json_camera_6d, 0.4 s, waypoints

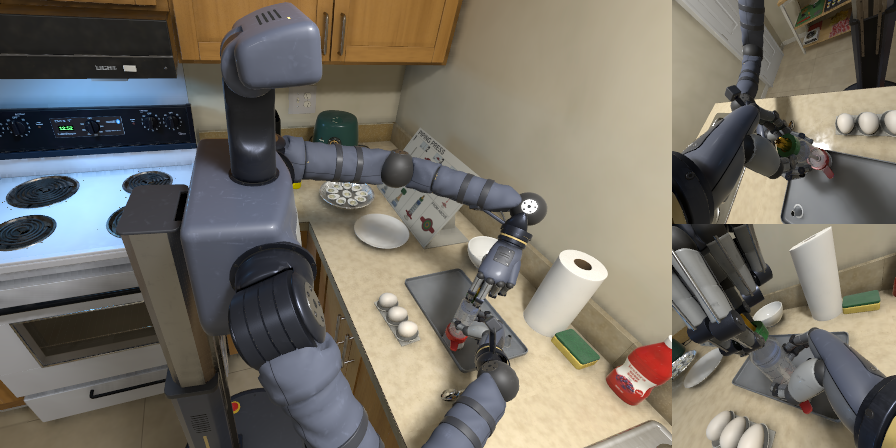R 322 235 889, -40 -14 91, 91 -18 37, 40, tips 15 19 124, 23 73 125, 6 74 125, -10 42 56, -22 41 51. L 329 162 835, -11 78 61, 55 -47 70, 33, tips 16 -24 124, 24 -72 125, 6 -71 125, -10 -43 56, -22 -42 51. Base. Camera 1719, 9 -79 -61
{"right": {"position": [0.322, 0.235, 0.889], "rotation": [-0.111, -0.973, -0.204, 0.911, -0.182, 0.371], "gripper": 0.040, "thumb": [0.015, 0.019, 0.124], "index": [0.023, 0.073, 0.125], "middle": [0.006, 0.074, 0.125], "ring": [-0.010, 0.042, 0.056], "little": [-0.022, 0.041, 0.051]}, "left": {"position": [0.329, 0.162, 0.835], "rotation": [-0.829, -0.413, 0.377, 0.547, -0.466, 0.695], "gripper": 0.033, "thumb": [0.016, -0.024, 0.124], "index": [0.024, -0.072, 0.125], "middle": [0.006, -0.071, 0.125], "ring": [-0.010, -0.043, 0.056], "little": [-0.022, -0.042, 0.051]}, "base": [0.000, 0.000, 0.000]}

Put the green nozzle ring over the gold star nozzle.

{"right": {"position": [0.321, 0.235, 0.890], "rotation": [-0.111, -0.973, -0.203, 0.910, -0.182, 0.372], "gripper": 0.025, "thumb": [0.016, 0.039, 0.120], "index": [0.022, 0.064, 0.124], "middle": [0.006, 0.064, 0.123], "ring": [-0.010, 0.042, 0.056], "little": [-0.022, 0.041, 0.051]}, "left": {"position": [0.328, 0.161, 0.836], "rotation": [-0.917, -0.321, 0.238, 0.383, -0.534, 0.754], "gripper": 0.047, "thumb": [0.015, -0.014, 0.124], "index": [0.024, -0.080, 0.125], "middle": [0.006, -0.079, 0.125], "ring": [-0.010, -0.042, 0.058], "little": [-0.022, -0.041, 0.053]}, "base": [0.000, 0.000, 0.000]}
